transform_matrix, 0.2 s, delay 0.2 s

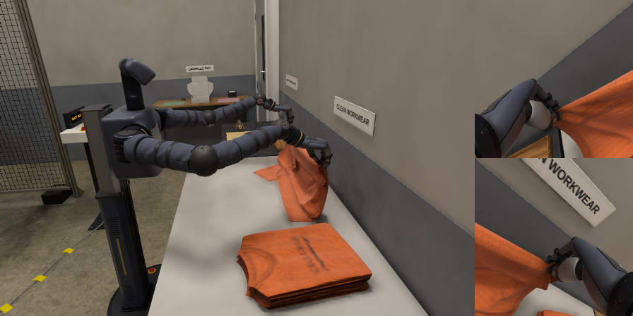R 772 -230 1063, 34 0 -94, 94 0 34, 0, tips 16 41 125, 27 50 125, 5 53 126, -13 47 122, -28 49 110. L 782 372 1064, 34 0 -94, -94 0 -34, 0, tips 16 -32 124, 21 -47 125, 5 -47 125, -13 -47 122, -28 -49 110. Base. Camera 415 -1249 1499, 3 93 -36, 100 -6 -5
right matrix: -0.004 0.942 0.336 0.772 1.000 0.005 0.000 -0.230 -0.001 0.336 -0.942 1.063; gripper: 0.000; thumb: 0.016 0.041 0.125; index: 0.027 0.050 0.125; middle: 0.005 0.053 0.126; ring: -0.013 0.047 0.122; little: -0.028 0.049 0.110
left matrix: -0.002 -0.939 0.343 0.782 -1.000 0.003 0.001 0.372 -0.002 -0.343 -0.939 1.064; gripper: 0.000; thumb: 0.016 -0.032 0.124; index: 0.021 -0.047 0.125; middle: 0.005 -0.047 0.125; ring: -0.013 -0.047 0.122; little: -0.028 -0.049 0.110
base: 0.000 0.000 0.000

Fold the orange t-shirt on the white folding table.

right matrix: 0.000 0.938 0.347 0.769 1.000 0.000 0.002 -0.230 0.002 0.347 -0.938 1.080; thumb: 0.019 0.072 0.110; index: 0.020 0.037 0.119; middle: 0.005 0.042 0.121
left matrix: -0.002 -0.937 0.348 0.779 -1.000 0.003 0.000 0.373 -0.001 -0.348 -0.937 1.081; thumb: 0.019 -0.062 0.112; index: 0.019 -0.032 0.117; middle: 0.005 -0.039 0.121; ring: -0.013 -0.048 0.122
